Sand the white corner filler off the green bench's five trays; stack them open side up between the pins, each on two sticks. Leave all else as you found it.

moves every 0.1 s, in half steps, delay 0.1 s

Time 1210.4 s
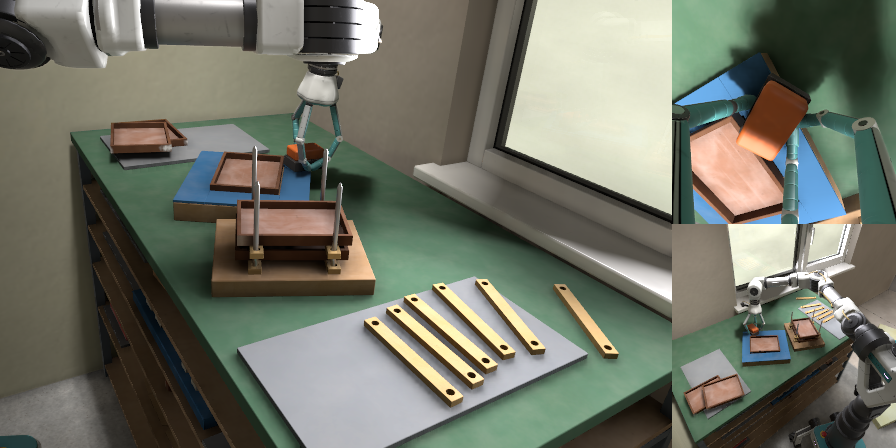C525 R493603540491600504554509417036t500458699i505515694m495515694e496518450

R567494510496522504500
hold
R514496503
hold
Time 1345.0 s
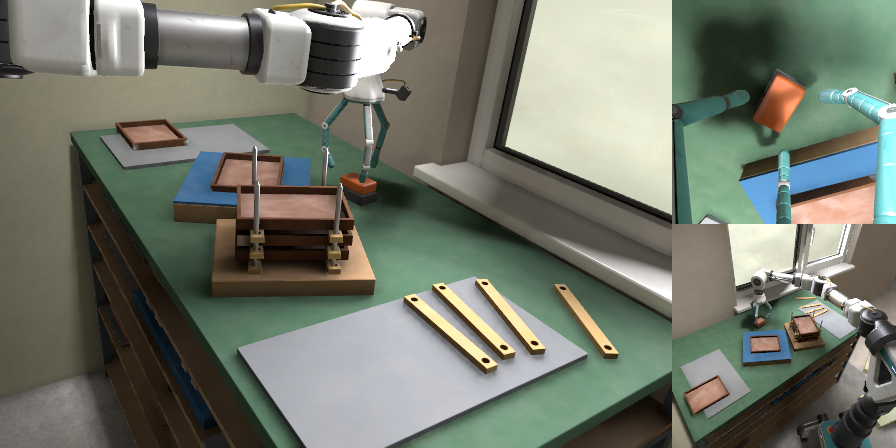C525 R519600533500600501426501433092t500448699i545526699m454526700e497526445

R496562496
R498548496
R498534498
R498520498
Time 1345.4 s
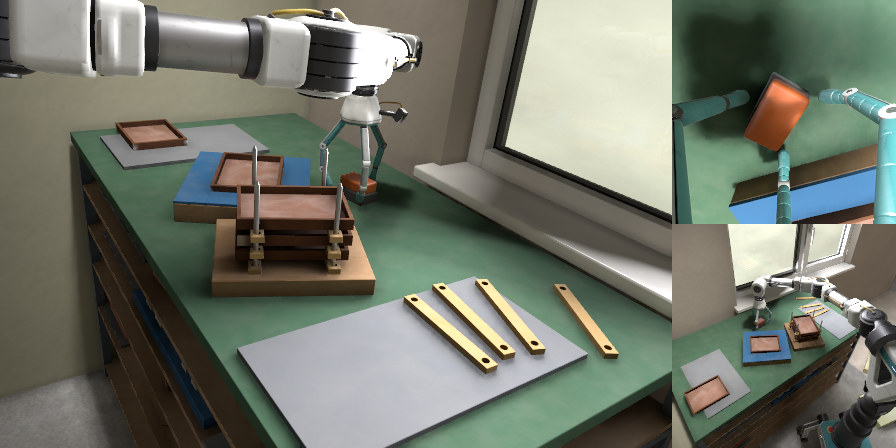C525 R519611533500600500426500433092t500448699i545526699m454526700e496528446

hold
hold
hold
hold
Rt500506500i495498500m505498500
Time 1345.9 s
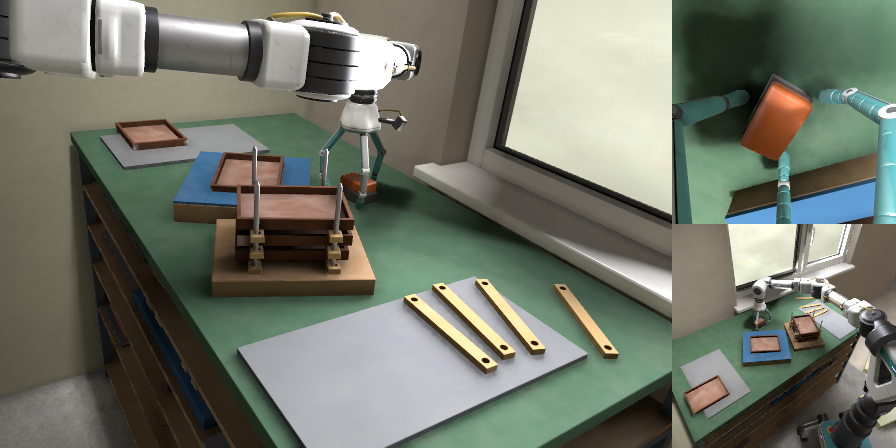C525 R519614533500600500426500433092t500448699i545526699m454526700e496529446

Rt500511500i490495500m510495500
Rt500512500i489494500m510494500
Rt500512500i490494500m510494500
Rt500501500i490494500m511494500
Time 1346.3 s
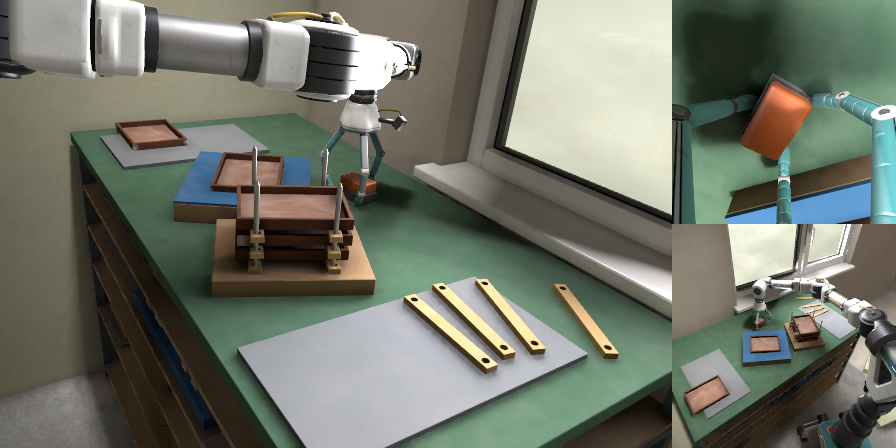C525 R519614533500600500426500433070t500459699i535521700m463521700e496529446

Rt500501500i499499500m502499500
Rt500513498i487491497m512491497
Rt500528493i476484492m524484492
Rt500535490i466477487m533477487
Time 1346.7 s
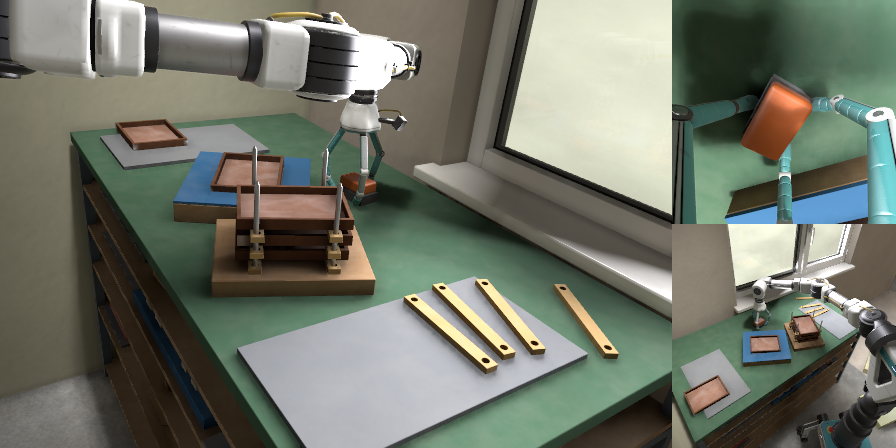C525 R519614533500600500426500433058t500461699i527519699m472519699e496529446

Rt500535490i476476490m524477490
Rt500532491i488474493m511475493
Ri496473495m504475496
Ri497473495m503475496
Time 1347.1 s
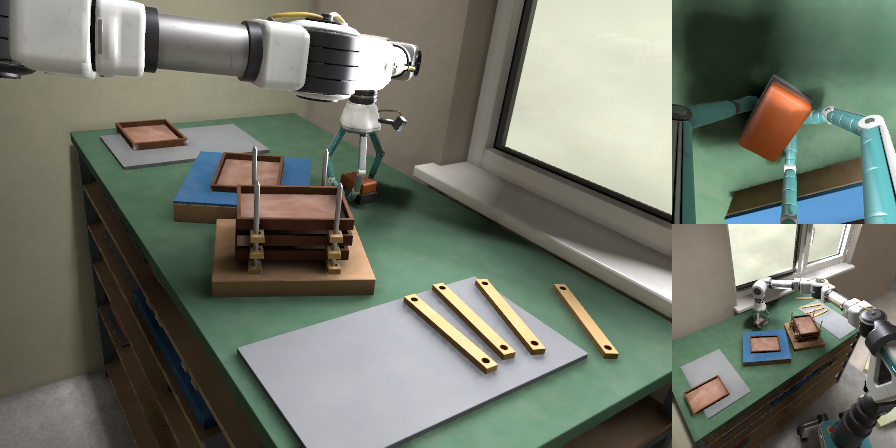C525 R519614533500600500426500433042t500461699i512517695m487517695e496529446

Ri499474495m502476496
Ri499474495m500476496
Ri500474495m499476496
R498492496i502473495m497475496
R498476496
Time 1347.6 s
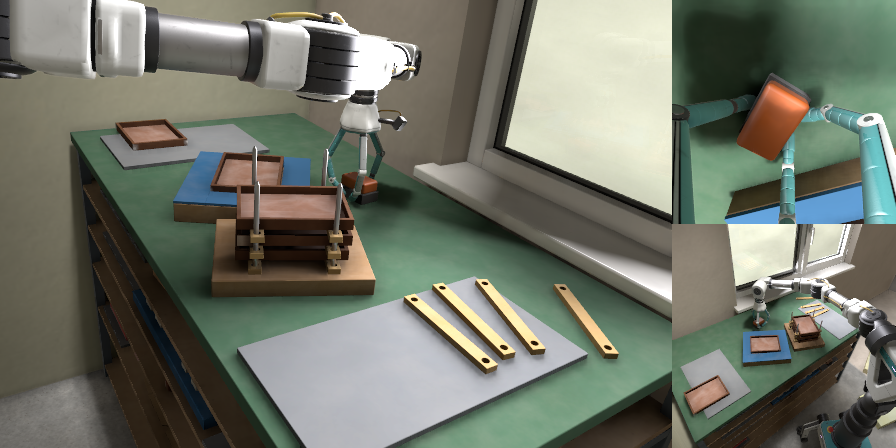C525 R519614533500600500426500433042t500458699i513515696m486514696e496529446

R496456496i504473496m495475497
R496424498502496500500
R496402498502490500500
R494406499502478500500
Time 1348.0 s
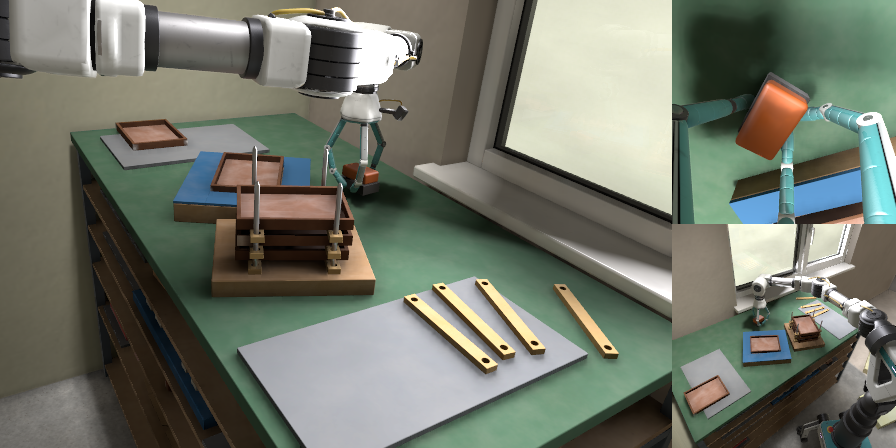C525 R519607533500600501427500432042t500457698i514513696m486513696e497527445

R492428499502466500500
R490452501502456500500
R488464501504454502500
R486472501504452502500
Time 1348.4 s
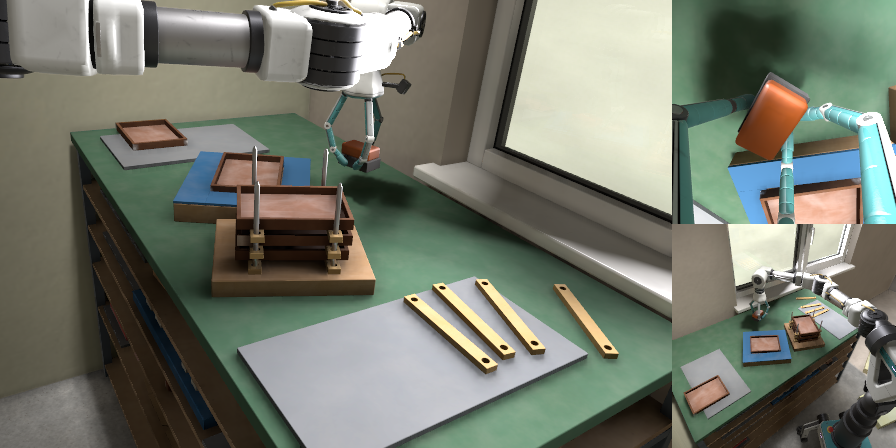C525 R518596533500600502441501419042t500457698i514513696m486513696e497524444

R482478502504452502500
R478484504504452502500
R476490506504452502500
R474494506504452502500
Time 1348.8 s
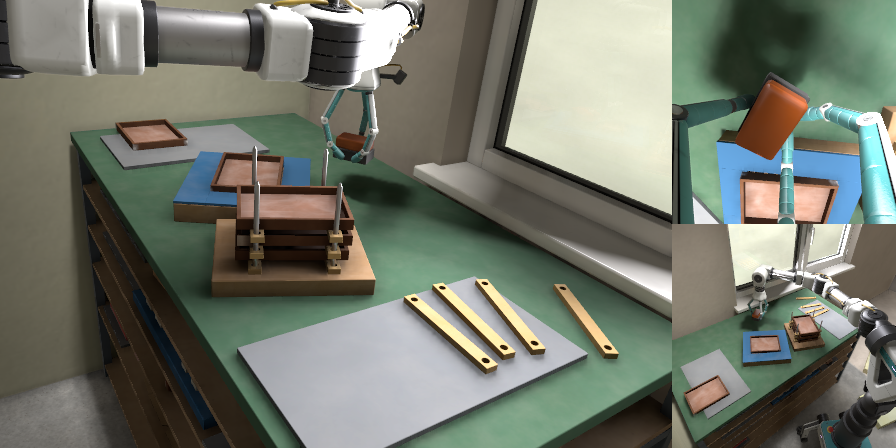C525 R515593534498600504465503406042t500457698i514513696m486513696e497524443

R473496508504452502500
R473496508504452504500
R471496509502452504500
R473496508502454504500
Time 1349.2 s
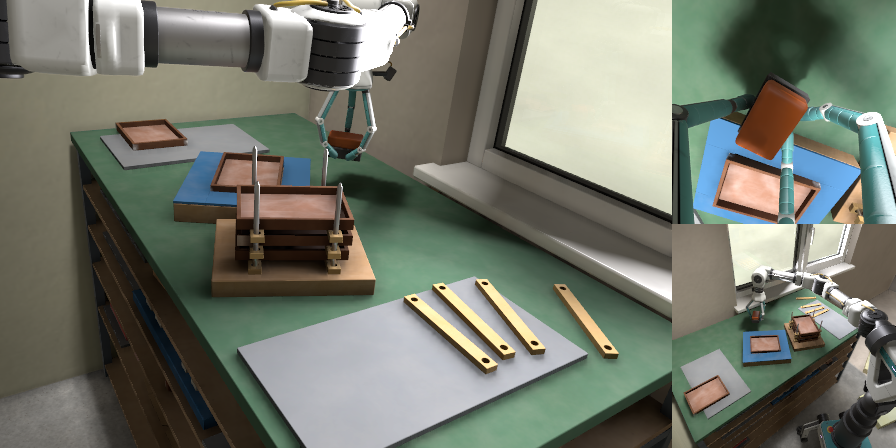C525 R511593536495600505492505400042t500457698i514513696m486513696e497524444

R471496509502454502500
R473496508504452502500
R473496508504452502500
R472496506504452504500
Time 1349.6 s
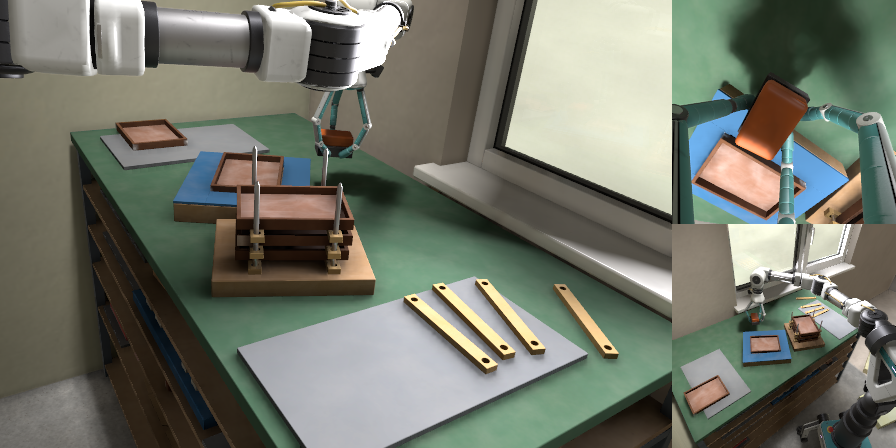C525 R506593538492600505519506402042t500457698i514513696m486513696e497524446

R472500506502454504500
R478522506502464502500e493506517
R484544503502474502500e495510512
R490554501
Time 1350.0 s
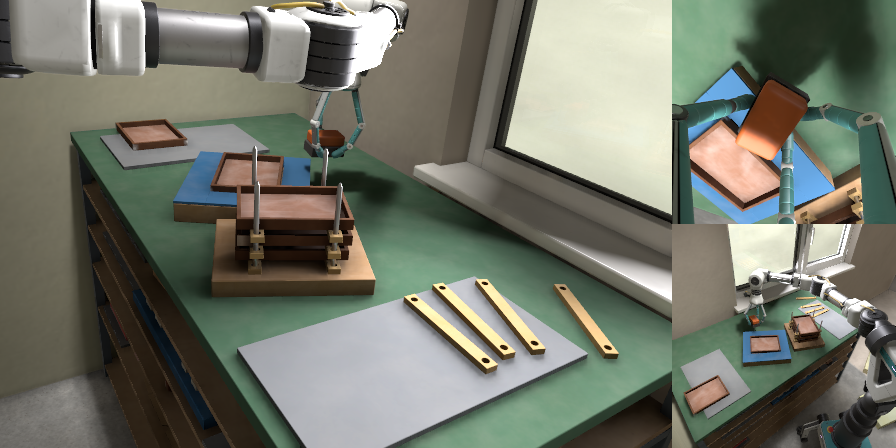C525 R502595539490599504542508410042t500457698i514513696m486513696e496525447

R494546499t500538490i504475496m494476497
R496528498
hold
hold
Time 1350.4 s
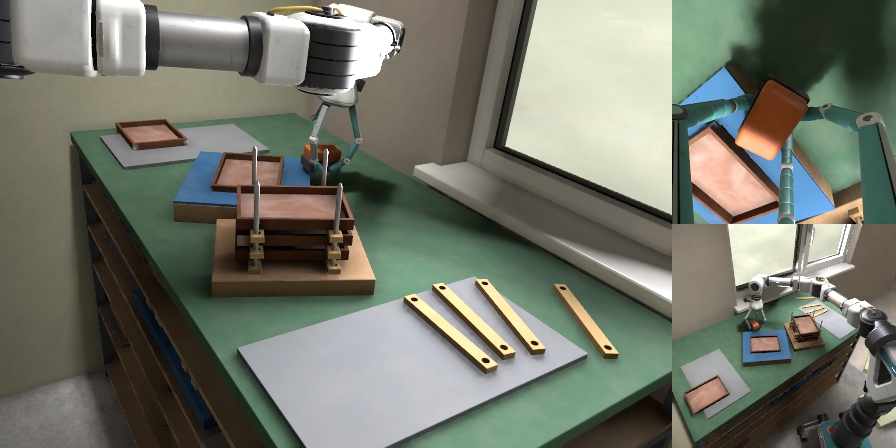C525 R502602540489599504546509411042t500457698i514513696m485513696e496527448

R498496498
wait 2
R476494522500486500500
R456494542502472500500
R440494548502474500500
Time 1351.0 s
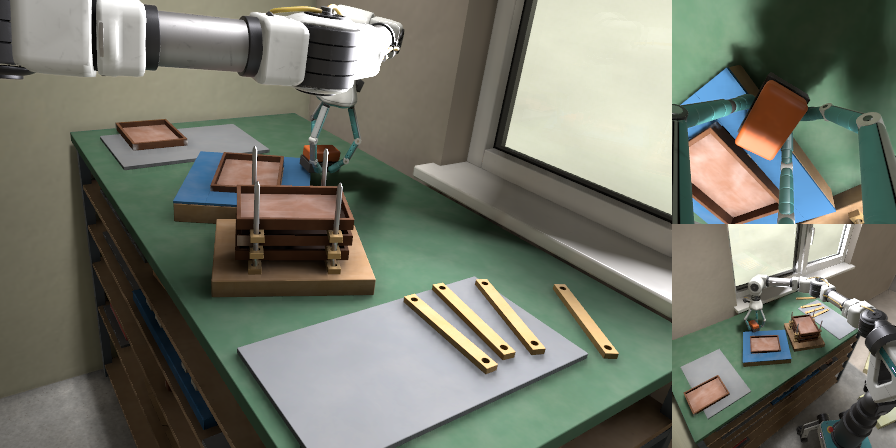C525 R500602541489599504549509413042t500457698i514513696m485513696e495527448

R442496529
R457496492500494500500
R478500462500500500500
R526500455500514500500
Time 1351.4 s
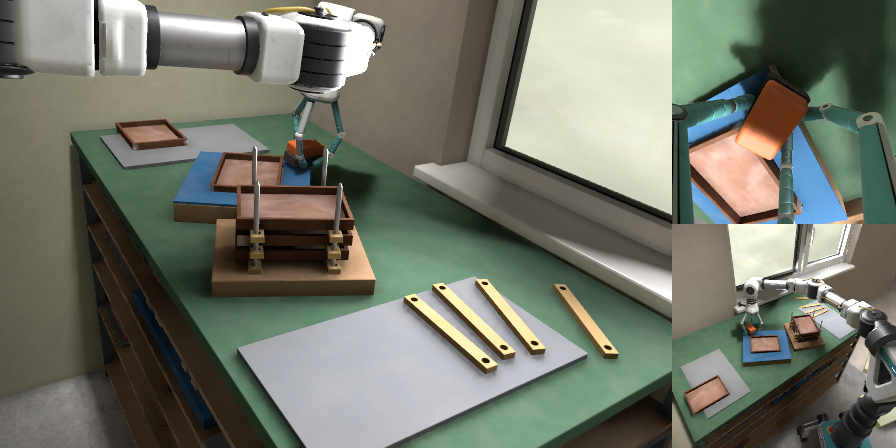C525 R493602546489599503556509418042t500456698i514513696m484512696e493528454

R565498460498524500500m496480497
R568492476498524500500
R543496488498514500500
hold
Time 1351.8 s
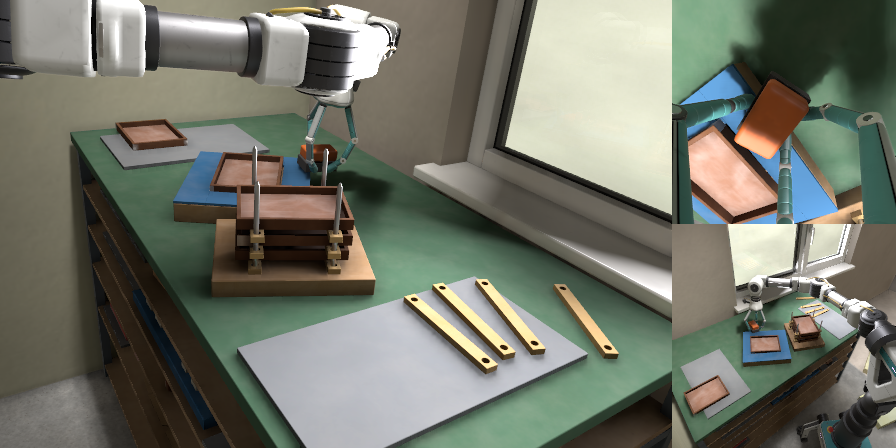C525 R501603540489599504547509412043t500456698i514513696m483511697e495527448

hold
hold
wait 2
R478494520500484500500
R460492542500470502500
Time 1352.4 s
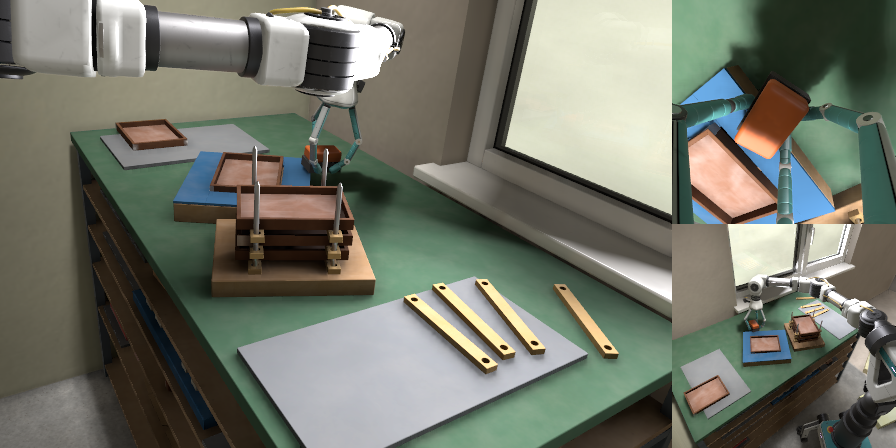C525 R502603540489599504546508412043t500456698i514513696m483511697e495527448

R442494545500468502500
R438496528
R453498486
R474498458i505476497m497479497
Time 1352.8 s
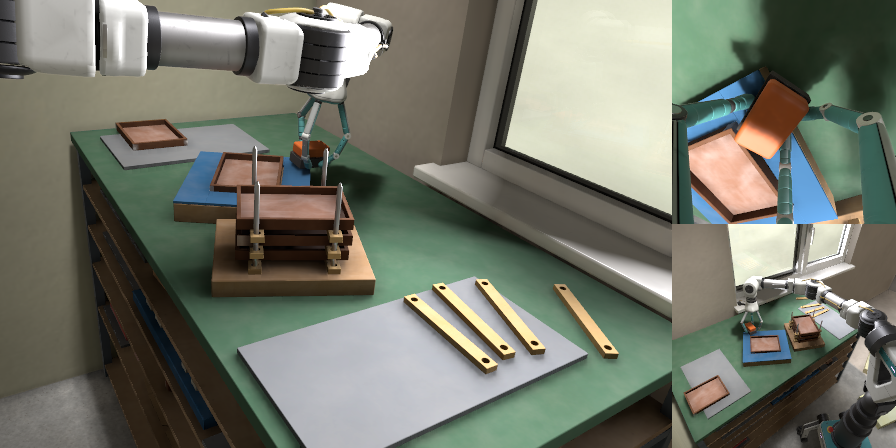C525 R495603546488599501558508419043t500456698i514513696m483511697e492528455

R508498475500498502500
R525494508
R511492529
R484494524
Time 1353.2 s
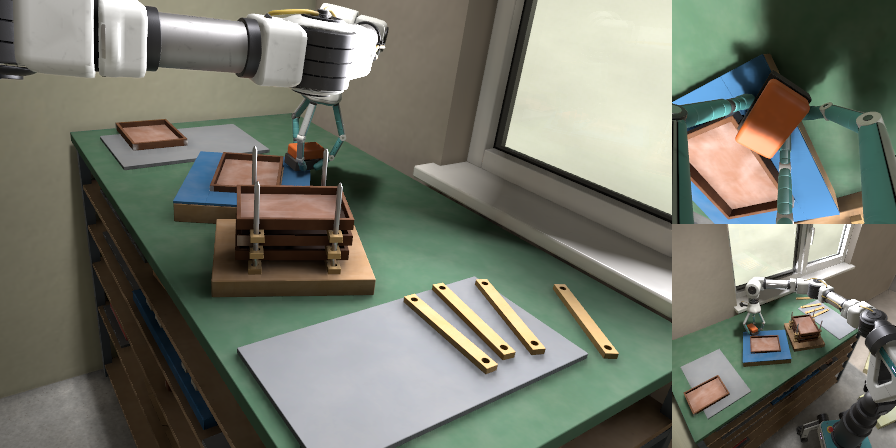C525 R494603543487599502559509420044t500456698i515513696m483512697e494528453

R471498485
R480498458
R510498473
R527494506i502475496m499479496
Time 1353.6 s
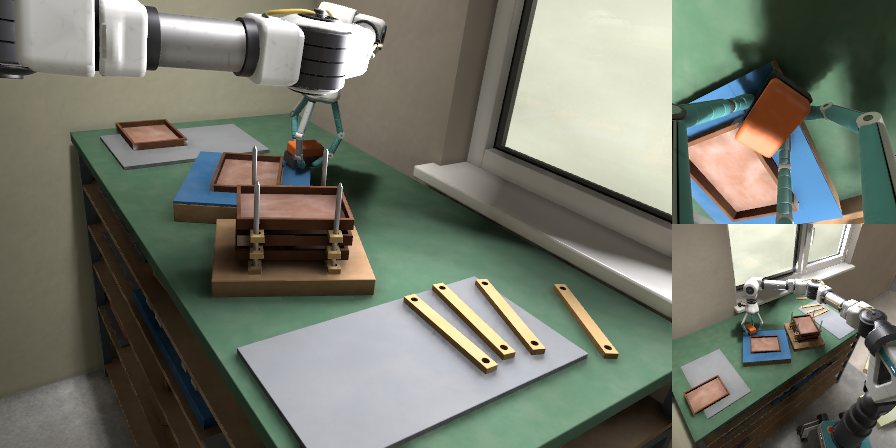C525 R492603544487599502559509420044t500456698i516514697m483512697e493528453

R511492529
R482494526
R471498487
R478500458
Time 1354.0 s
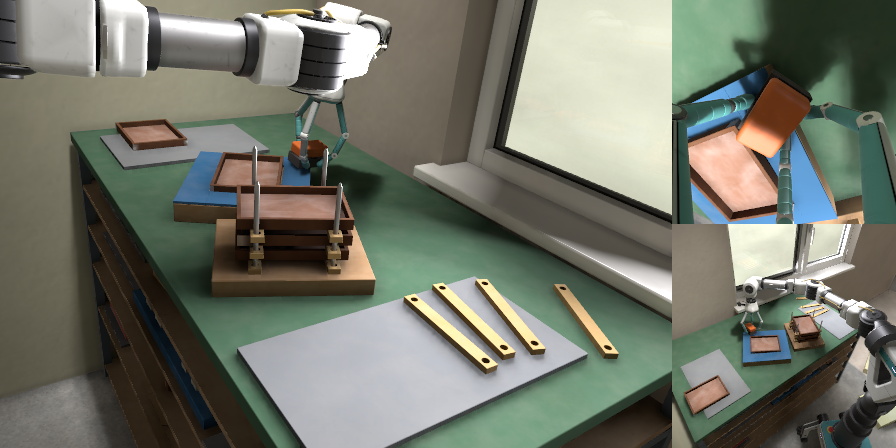C525 R494602546487599501560509420044t500456698i516513697m483512697e492529456

R512498473
R527494508
R511492531e479498540
R482494526
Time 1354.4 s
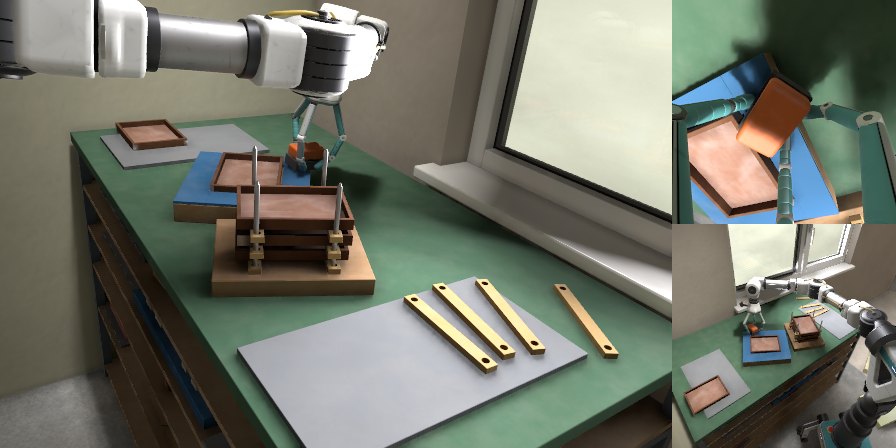C525 R494602543487599502559509420044t500456698i516514697m483512697e494529452

R471498487
R480498458
R512498473
R527494506
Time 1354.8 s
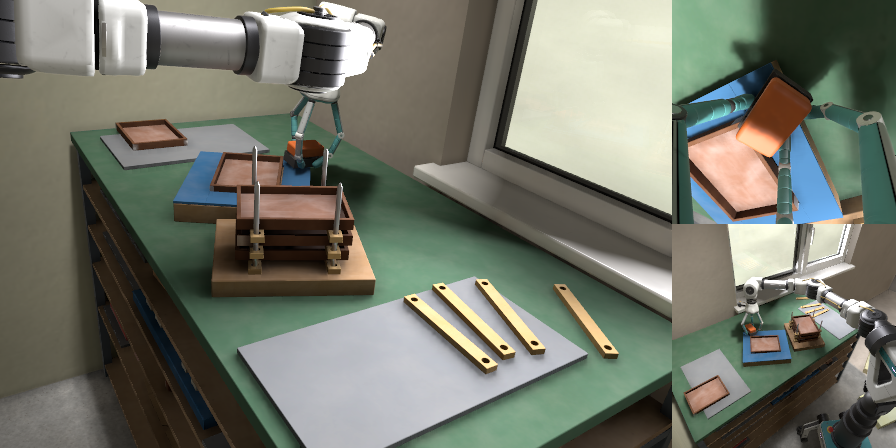C525 R492603544487599502559509420044t500456698i516514697m483512697e493528453

R511492529
R482496524
R471498487
R480498458
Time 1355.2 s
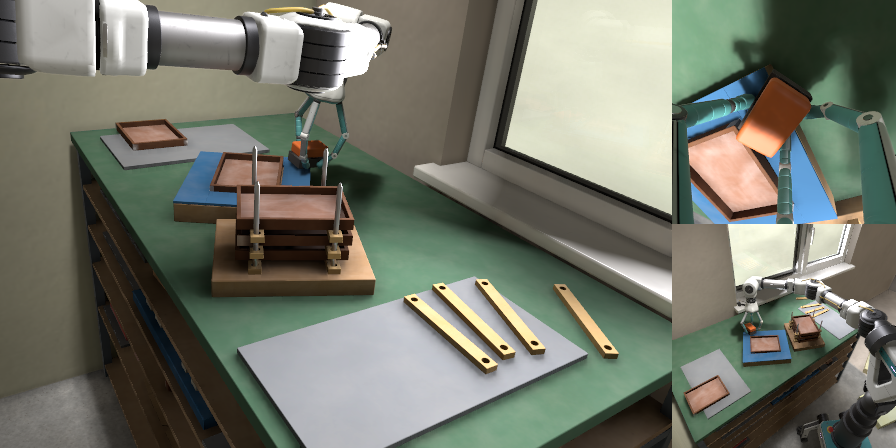C525 R494603546487599501560509420044t500456698i516513697m483512697e492528456

R510498475
R527494508
R511492529
R484494524
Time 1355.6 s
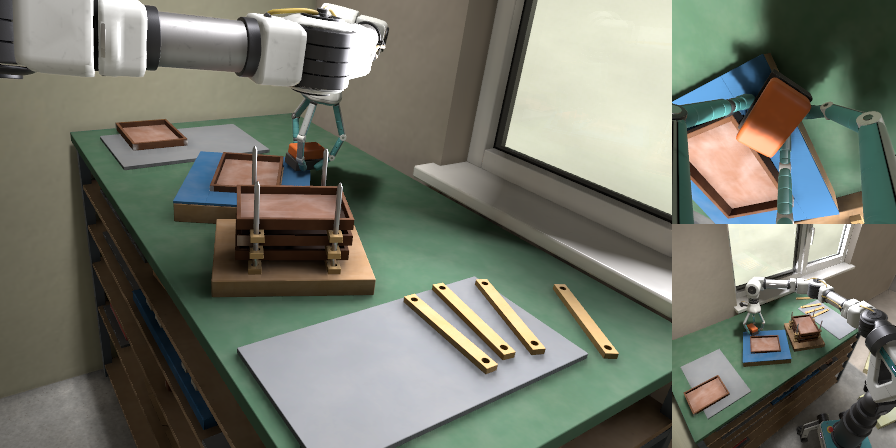C525 R494603543487599502560509420044t500456698i516514697m483512697e494528453

R471498487
R478498458
R510498475
R527494506
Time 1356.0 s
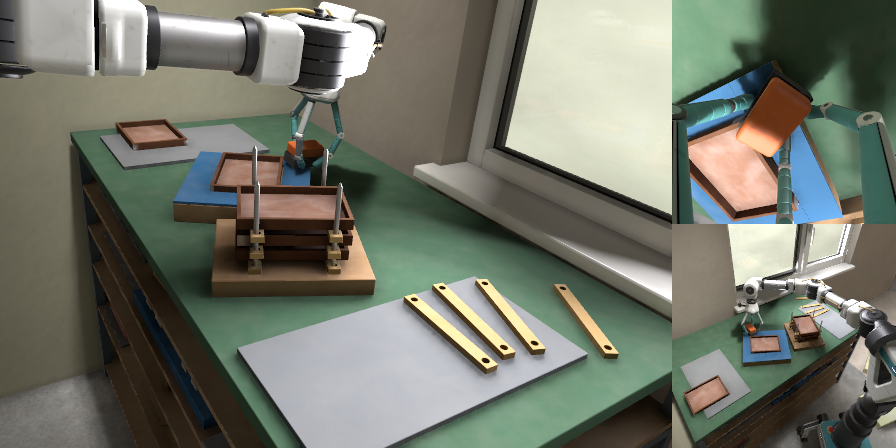C525 R492603544487599502559509420044t500456698i516514697m483512697e493528453

R511492529
R484494524
R471498487
R480500458
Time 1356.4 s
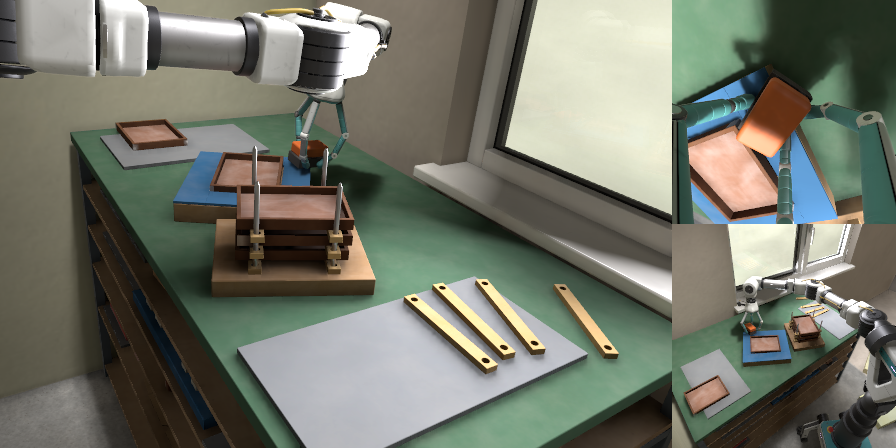C525 R494602546487599501560509420044t500456698i516514697m483512697e492528456

R510498473
R527496508
R511492531
R482494526
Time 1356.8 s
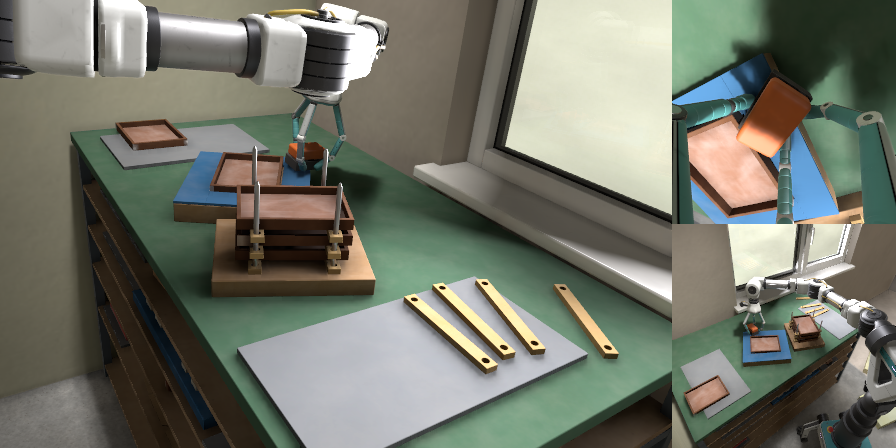C525 R494602543487599502559509420044t500456698i516514697m483512697e494528452

R471498487
R480498458
R512498473
R527494508
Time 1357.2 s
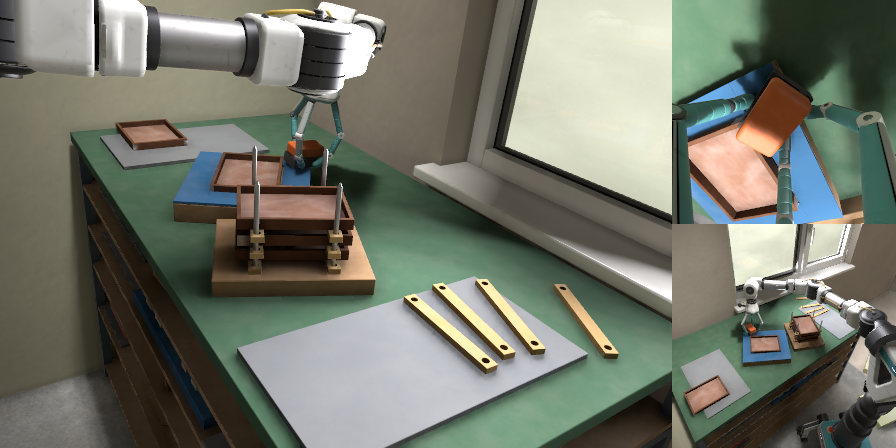C525 R492603544487599502559509420044t500456698i516514697m483512697e493528453

R511492529
R482494524
R471498487
R478498458
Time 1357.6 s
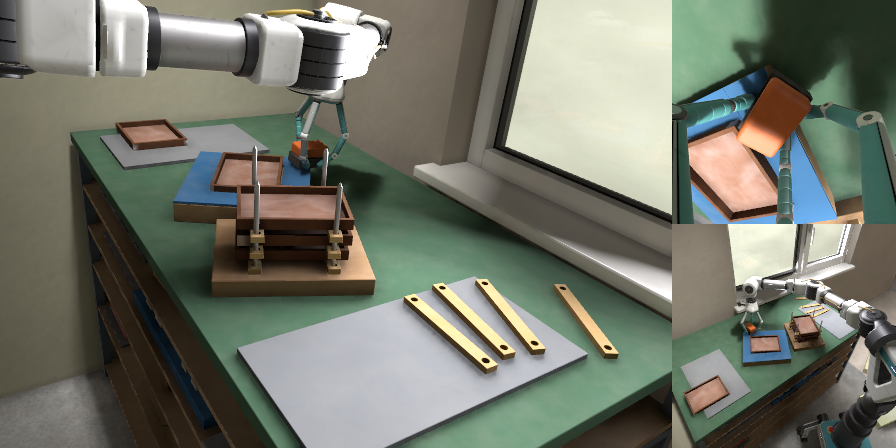C525 R494603546487599501560509420044t500456698i516514697m483512697e492529456

R510498475
R527494508
R511492531e479500540
R484494524e485498531
